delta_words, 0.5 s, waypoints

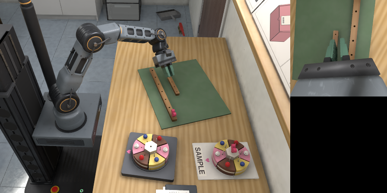R 117 904 1028, 33 71 -62, -88 -1 -48, 12. Base. Camera 1002, 0 72 70, 100 0 0

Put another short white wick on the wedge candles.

R right 13 down 16 away 58 tipaway 1 ccw 5 B500500500
